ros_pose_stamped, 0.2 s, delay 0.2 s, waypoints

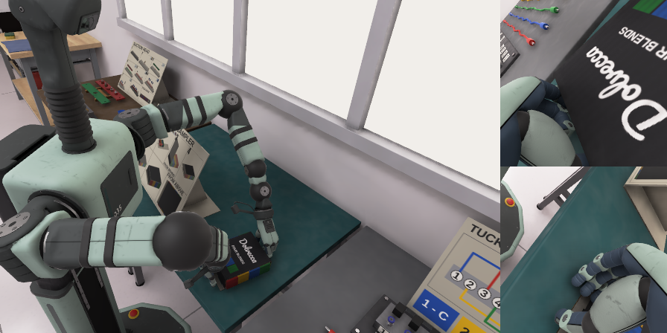R 337 8 877, 19 -7 -98, -58 79 -17, 27, tips 13 20 104, 18 59 105, 3 59 105, -11 60 102. L 472 139 864, -13 -10 -99, -61 79 0, 9, tips 14 -24 90, 14 -55 92, 5 -37 62, -8 -34 56. Base. Camera 485 -536 1689, -8 81 -59, 99 14 6
right_pose: {position: {x: 0.3372, y: 0.0085, z: 0.8771}, orientation: {x: -0.314, y: 0.944, z: -0.064, w: 0.081}}
right_gripper: {position: 0.0267}
right_thumb: {thumb_x: 0.0128, thumb_y: 0.0196, thumb_z: 0.1042}
right_index: {index_x: 0.0182, index_y: 0.0590, index_z: 0.1051}
right_middle: {middle_x: 0.0030, middle_y: 0.0588, middle_z: 0.1051}
right_ring: {ring_x: -0.0110, ring_y: 0.0603, ring_z: 0.1024}
left_pose: {position: {x: 0.4715, y: 0.1388, z: 0.8644}, orientation: {x: 0.321, y: -0.944, z: 0.027, w: 0.077}}
left_gripper: {position: 0.0095}
left_thumb: {thumb_x: 0.0141, thumb_y: -0.0237, thumb_z: 0.0897}
left_index: {index_x: 0.0145, index_y: -0.0550, index_z: 0.0916}
left_middle: {middle_x: 0.0052, middle_y: -0.0365, middle_z: 0.0623}
left_ring: {ring_x: -0.0083, ring_y: -0.0338, ring_z: 0.0557}
base: {forward: 0.0000, left: 0.0000, turn_left: 0.000}

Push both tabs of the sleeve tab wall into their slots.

right_pose: {position: {x: 0.3373, y: 0.0090, z: 0.8785}, orientation: {x: -0.315, y: 0.944, z: -0.065, w: 0.077}}
right_gripper: {position: 0.0279}
right_thumb: {thumb_x: 0.0129, thumb_y: 0.0196, thumb_z: 0.1042}
right_index: {index_x: 0.0182, index_y: 0.0591, index_z: 0.1051}
right_middle: {middle_x: 0.0030, middle_y: 0.0590, middle_z: 0.1052}
right_ring: {ring_x: -0.0123, ring_y: 0.0602, ring_z: 0.1021}
left_pose: {position: {x: 0.4711, y: 0.1386, z: 0.8644}, orientation: {x: 0.321, y: -0.942, z: 0.032, w: 0.089}}
left_gripper: {position: 0.0099}
left_thumb: {thumb_x: 0.0161, thumb_y: -0.0237, thumb_z: 0.0897}
left_index: {index_x: 0.0144, index_y: -0.0544, index_z: 0.0914}
left_middle: {middle_x: 0.0052, middle_y: -0.0369, middle_z: 0.0630}
left_ring: {ring_x: -0.0085, ring_y: -0.0338, ring_z: 0.0562}
base: {forward: -0.0004, left: 0.0001, turn_left: 0.000}
